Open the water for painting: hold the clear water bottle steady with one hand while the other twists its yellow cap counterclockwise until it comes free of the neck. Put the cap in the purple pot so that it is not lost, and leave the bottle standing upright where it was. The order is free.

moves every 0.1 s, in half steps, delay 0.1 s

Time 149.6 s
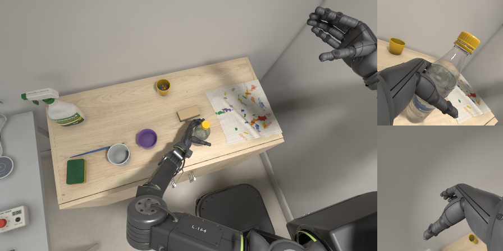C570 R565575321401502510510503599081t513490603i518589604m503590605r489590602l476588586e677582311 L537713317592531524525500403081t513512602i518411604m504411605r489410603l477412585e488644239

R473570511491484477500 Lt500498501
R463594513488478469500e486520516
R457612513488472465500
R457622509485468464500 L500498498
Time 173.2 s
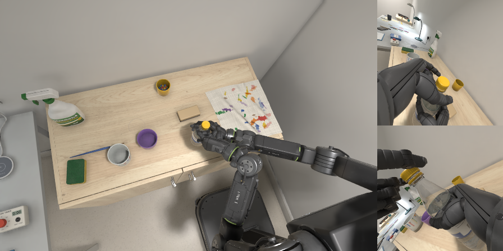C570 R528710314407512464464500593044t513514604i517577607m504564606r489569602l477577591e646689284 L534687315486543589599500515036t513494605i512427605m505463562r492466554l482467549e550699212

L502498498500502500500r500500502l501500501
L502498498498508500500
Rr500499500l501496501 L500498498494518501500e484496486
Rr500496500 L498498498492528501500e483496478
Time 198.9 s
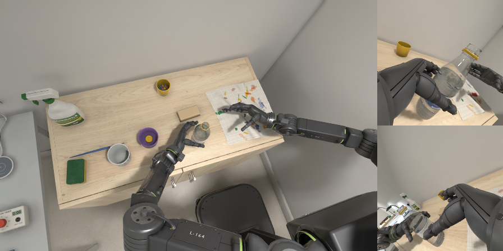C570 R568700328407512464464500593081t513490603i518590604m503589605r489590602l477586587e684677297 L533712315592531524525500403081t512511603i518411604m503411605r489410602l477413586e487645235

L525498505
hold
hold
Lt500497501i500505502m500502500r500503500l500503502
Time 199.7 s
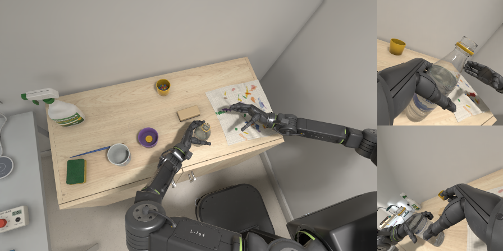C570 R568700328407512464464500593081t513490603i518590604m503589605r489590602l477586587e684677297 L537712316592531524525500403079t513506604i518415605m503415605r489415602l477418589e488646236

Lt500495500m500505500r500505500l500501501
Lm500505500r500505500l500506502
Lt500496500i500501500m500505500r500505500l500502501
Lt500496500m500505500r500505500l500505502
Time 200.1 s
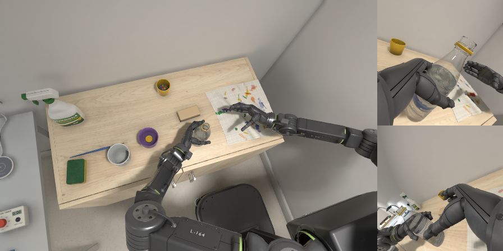C570 R568700328407512464464500593081t513490603i518590604m503589605r489590602l477586587e684677297 L537712316592531524525500403071t513500605i518412605m503422605r489422602l477423591e488646236

Lt500496500m500505500r500505500l500499500
Lt500496500m500505500r500505500
Lt500499500m500505500r500501500
Lt500501500m500505500
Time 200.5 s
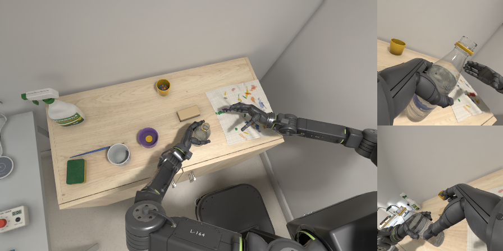C570 R568700328407512464464500593081t513490603i518590604m503589605r489590602l477586587e684677297 L537712316592531524525500403063t513496605i518413605m503428605r489426602l477423591e488646236

Lm500505500
Lt500494500i500505501m500501499
Lt501482499i500511502m500502499r500502500l500501500
Lt502472497i499516503m500505499r500504500
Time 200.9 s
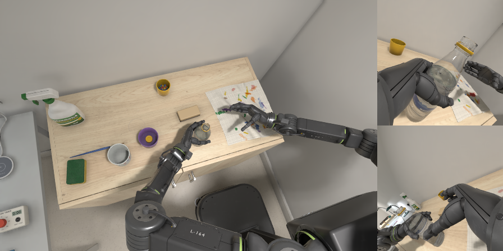C570 R568700328407512464464500593081t513490603i518590604m503589605r489590602l477586587e684677297 L537712316592531524525500403060t513495605i518416605m503429605r489426602l477422591e488646236

Lt501475497i499513502m500509499r500505500l500502501
Lt501475496i500511500m500513498r500506500l500503501
Lr501506500l500503501
Li500507500l500503501
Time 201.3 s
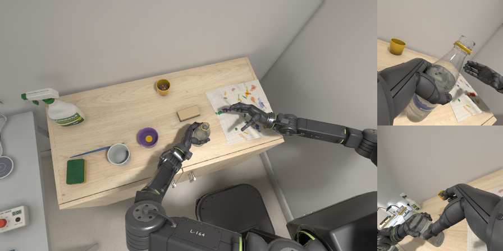C570 R568700328407512464464500593081t513490603i518590604m503589605r489590602l477586587e684677297 L537712316592531524525500403049t513489604i517426607m503431605r489427602l477424591e488646236

Lt500476495i500504500r501506500l500503501
hold
hold
hold
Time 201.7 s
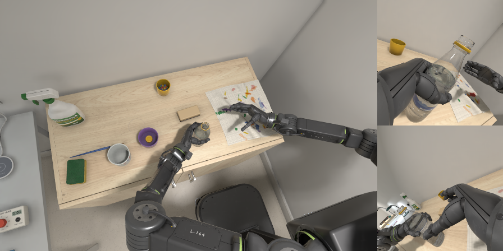C570 R568700328407512464464500593081t513490603i518590604m503589605r489590602l477586587e684677297 L537712316592531524525500403047t513489604i517427606m503431605r490428602l477424592e488646236

L502492498
L502482498
L502464498
L504444498
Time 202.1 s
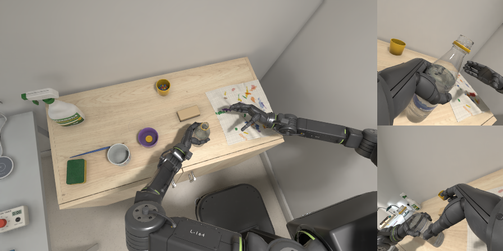C570 R568700328407512464464500593081t513490603i518590604m503589605r489590602l477586587e684677297 L537711316592531524525500403047t514489604i517427606m503431605r490428602l476425592e487645235

L502428500
L500418498t499477496r500506499l502502501
L488420500500496500500
L472428500500492500500
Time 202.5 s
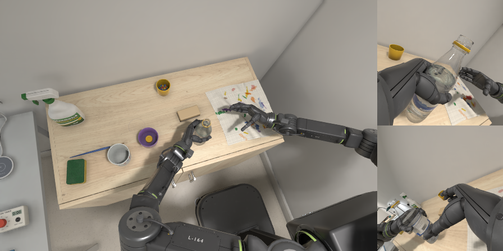C570 R568700328407512464464500593081t513490603i518590604m503589605r489590602l477586587e684677297 L537701316592531524525500403048t514489604i517427606m503431605r489428602l477425592e485638230

L444446503500482500500
L416462505500476500500
L392478506500468500500t498477496m501511498
L378488505500464500500e496490466
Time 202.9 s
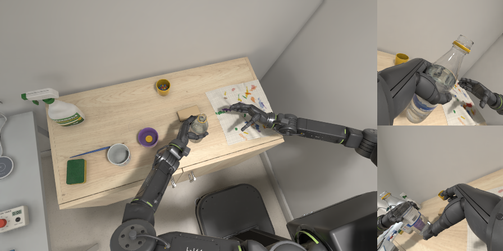C570 R568700328407512464464500593081t513490603i518590604m503589605r489590602l477586587e684677297 L528693317589531532534500406048t514489604i517427606m503431605r489428602l477425592e483634224

L370494506500460500500e497492476
L368496507500458502500
L366498509500458502500
L366498507500458502500
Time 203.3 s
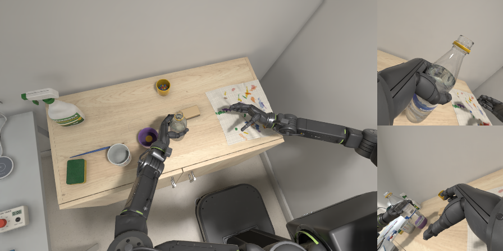C570 R568700328407512464464500593081t513490603i518590604m503589605r489590602l477586587e684677297 L507692319581531550553499415048t513489604i517427606m503431605r489428602l477425592e483633219

L366498507500458502500
L366496509500456502500
L366498509500456500500t497477496i501504501
L366496509500456500500
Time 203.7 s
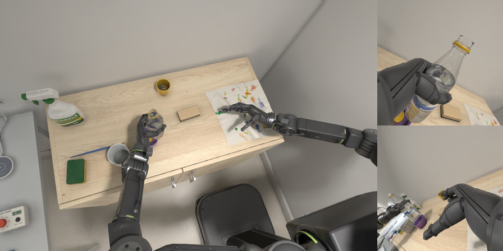C570 R568700328407512464464500593081t513490603i518590604m503589605r489590602l477586587e684677297 L485692321568531567570500429048t513489604i517427606m503431605r489428602l477425592e483634218

L368498509500458500500
L368496509500458502500e502512528
L370498508500458502500e503514536
L376502510500460502500
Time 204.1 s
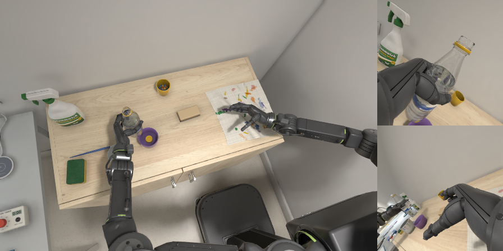C570 R568700328407512464464500593081t513490603i518590604m503589605r489590602l477586587e684677297 L463692323551530580584500446048t512490604i517427607m503431605r489428602l477425592e483636221

L394514509500464500500
L416530507498472500500
L446552503498480500500
L470566502
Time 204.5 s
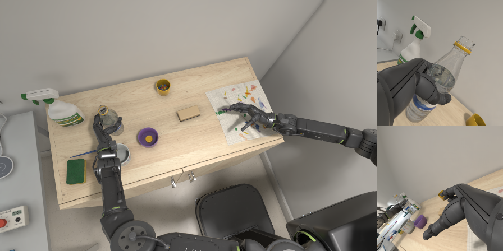C570 R568700328407512464464500593081t513490603i518590604m503589605r489590602l477586587e684677297 L446695325537530588592499462048t512490604i517427607m503431605r489428602l477425592e485640228

L490574499
L498572498500496502500
L504560498
L504546499
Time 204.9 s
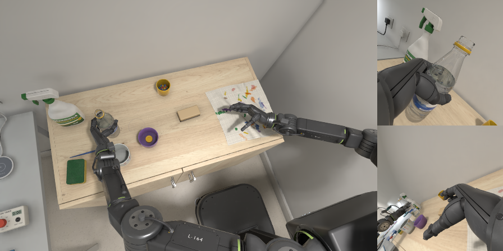C570 R568700328407512464464500593081t513490603i518590604m503589605r489590602l477586587e684677297 L443707325533531589594500465048t512490604i517427607m503431605r489428602l477425592e489649235

L506530499
L506518499t500476496i501504500m501510498r500506500l501501500
L504508498
hold
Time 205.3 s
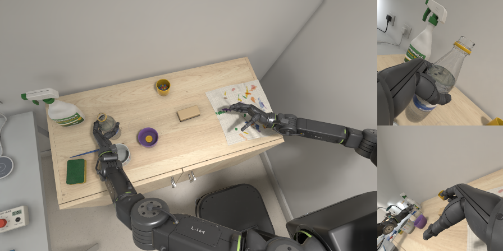C570 R568700328407512464464500593081t513490603i518590604m503589605r489590602l477586587e684677297 L443712325533530589594500465048t512490604i518427606m503431605r489428602l477424591e491653238

hold
hold
hold
L504502498t499488499i500502500m500505499r500503500l500501500
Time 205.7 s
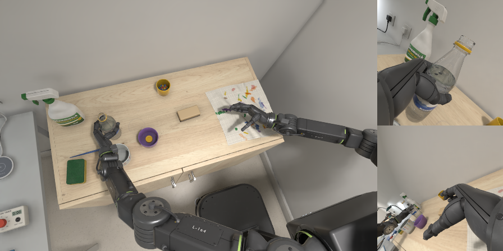C570 R568700328407512464464500593081t513490603i518590604m503589605r489590602l477586587e684677297 L443712325533531589594500466048t513489604i518427606m504431605r489428602l478424591e491653238

Lt499500500i499500500m499500500r499500500l499500500
Lt500501500i500499500m500499500r500499500l500499500
L504500499t499501500i500498500m500498500r500498500l500498499
Lt499500500i500498500m500498500r500498500l500497499
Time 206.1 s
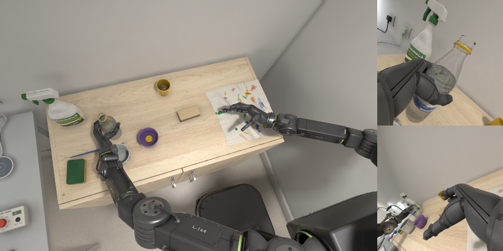C570 R568700328407512464464500593081t513490603i518590604m503589605r489590602l477586587e684677297 L443713325533531589594500466053t514493604i518426606m503430606r489427602l478424591e491653238

Lt499501500i500498501m500498500r500497500l500497499
Lt499510500i500490499m500490500r500492500l499495498
Lt499517499i500487497m500485500r500489500l499492496
Lt499520496i499488496m500485499r500488500l499492496
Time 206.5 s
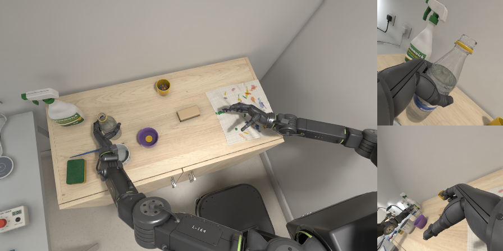C570 R568700328407512464464500593081t513490603i518590604m503589605r489590602l477586587e684677297 L443713325533531589594500466067t513500604i518417606m503422606r489420603l477419589e491653239

Lt500509498i499492497m500491499
L504496498t500501500i500499500
Li500502501
hold
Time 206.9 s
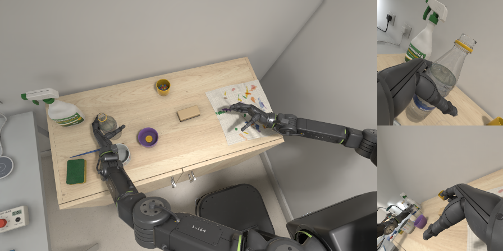C570 R568700328407512464464500593081t513490603i518590604m503589605r489590602l477586587e684677297 L443713325533531589594500466081t513512603i518409603m503411605r489410603l477413586e491653238

hold
L501496494
L498494486
L492488469
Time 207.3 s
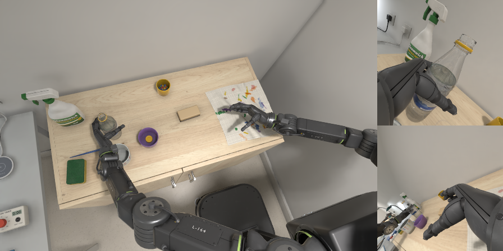C570 R568700328407512464464500593081t513490603i518590604m503589605r489590602l477586587e684677297 L443713325533531589594500466081t513511603i518411604m503411605r489410603l477412586e491653238

L486482449
L479476430
L473468415e473460445
L470458405
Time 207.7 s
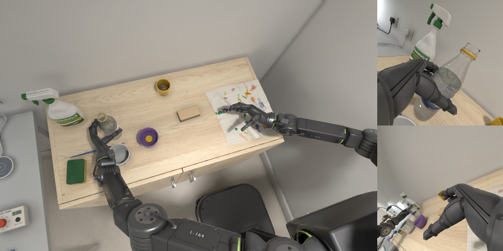C570 R568700328407512464464500593081t513490603i518590604m503589605r489590602l477586587e684677297 L440711317532531589594500466081t513511603i518411604m503411605r489410603l477412586e488649231

L467444401
L470434405
L473430413
L479436430
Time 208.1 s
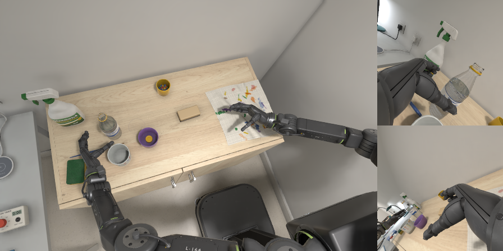C570 R568700328407512464464500593081t513490603i518590604m503589605r489590602l477586587e684677297 L435702303532531589594500466081t513511603i518411604m503411605r489410603l477412586e484639218

L486450449
L492468471
hold
L501492494
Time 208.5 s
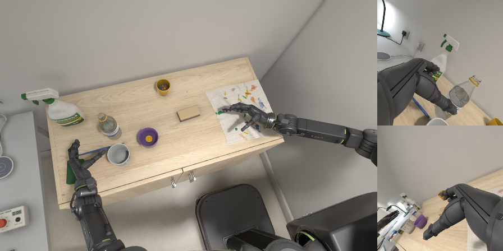C570 R568700328407512464464500593081t513490603i518590604m503589605r489590602l477586587e684677297 L432695295532531589594500466081t513511603i518411604m503411605r489410603l477412586e483635212

hold
hold
hold
hold
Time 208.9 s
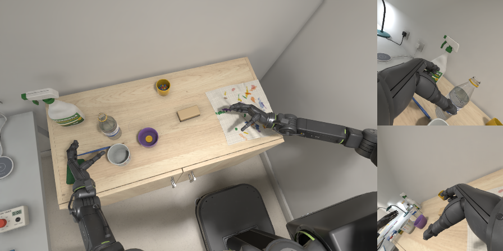C570 R568700328407512464464500593081t513490603i518590604m503589605r489590602l477586587e684677297 L432695294533531589594500466081t513511603i518411604m503411605r489410603l477412586e483635212

hold
hold
hold
hold
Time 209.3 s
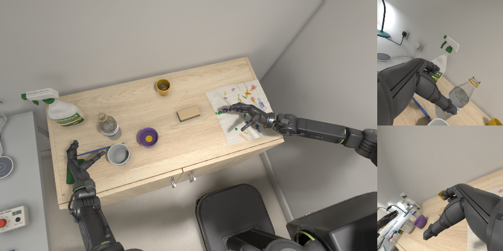C570 R568700328407512464464500593081t513490603i518590604m503589605r489590602l477586587e684677297 L432695294533531589594500466081t513511603i518411604m503411605r489410603l477412586e483635212

done
